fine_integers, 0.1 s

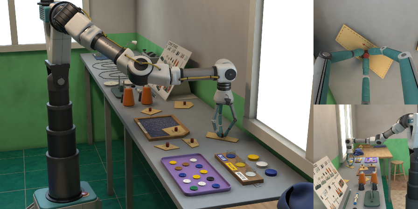R 593 -540 21, 0 0 -100, -67 74 -1, 11, tips 0 -11 200, 11 6 200, -11 7 200. Base. Camera -458 -2201 758, 39 87 -30, 91 -41 0
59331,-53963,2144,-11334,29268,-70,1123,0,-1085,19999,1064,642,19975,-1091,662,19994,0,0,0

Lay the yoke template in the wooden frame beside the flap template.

59316,-53967,2116,-11334,29272,-67,1394,0,990,19036,-1507,-888,18646,1567,-877,18677,4,-3,3
